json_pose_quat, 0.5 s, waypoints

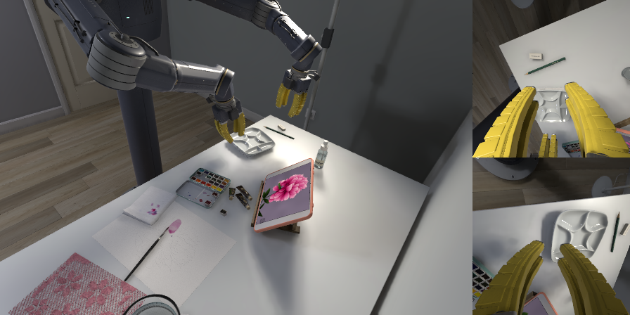R 542 -50 75, 13 25 -96, 42 86 28, 27. L 676 144 142, -13 6 -99, 89 -43 -14, 51. Camera 925 -829 637, -34 72 -61, 88 47 6
{"right": {"position": [0.542, -0.050, 0.075], "rotation": [0.034, 0.225, 0.964, 0.138], "gripper": 0.027}, "left": {"position": [0.676, 0.144, 0.142], "rotation": [0.060, -0.845, -0.530, 0.037], "gripper": 0.051}}

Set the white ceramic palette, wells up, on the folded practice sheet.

{"right": {"position": [0.532, -0.069, 0.126], "rotation": [0.031, 0.225, 0.964, 0.136], "gripper": 0.026}, "left": {"position": [0.677, 0.144, 0.142], "gripper": 0.050}}
